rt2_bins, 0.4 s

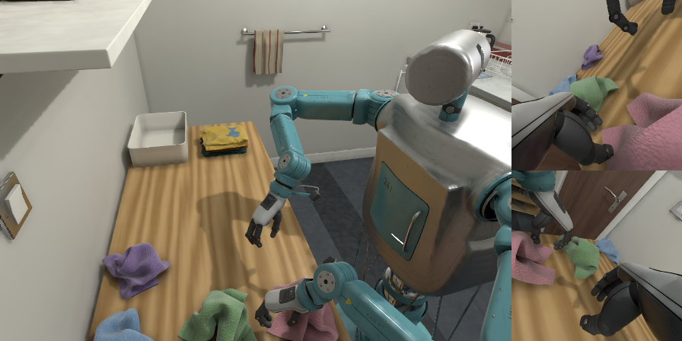R 472 -71 113, 0 0 -100, 91 42 0, 37, tips 15 21 124, 21 73 125, 4 73 126. L 486 133 42, 0 0 -100, -94 34 0, 36, tips 15 -21 124, 21 -72 125, 4 -72 125. Base. Camera 637 539 772, -18 -81 -56, -98 21 0

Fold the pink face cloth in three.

0 128 128 128 128 128 128 157 128 128 128 128 128 128 128 128 128 126 128 115 128 128 128 158 128 128 128 128 128 128 128 128 128 128 128 128
